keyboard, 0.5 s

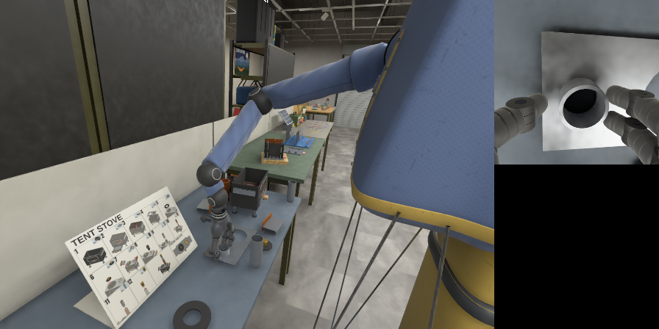R -74 681 829, 6 99 14, 38 -15 91, 61, tips 0 -43 177, 15 41 178, -15 41 178. Base. Camera 721, 2 34 94, 100 -5 0

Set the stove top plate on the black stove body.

> f4 x1
